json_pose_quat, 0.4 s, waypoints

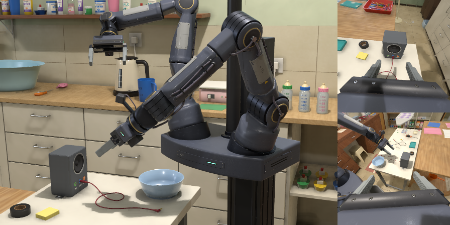R 295 -331 1186, 57 58 -58, 71 -70 -1, 110. L 546 -49 974, 29 -72 -63, -93 -37 1, 70. Camera 1403 1010 1404, -71 -67 -23, -68 73 -2
{"right": {"position": [0.295, -0.331, 1.186], "rotation": [0.179, -0.821, -0.343, -0.420], "gripper": 0.110}, "left": {"position": [0.546, -0.049, 0.974], "rotation": [0.243, 0.750, -0.504, 0.354], "gripper": 0.070}}

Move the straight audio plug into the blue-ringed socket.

{"left": {"position": [0.546, -0.049, 0.977], "rotation": [0.243, 0.749, -0.504, 0.353]}}
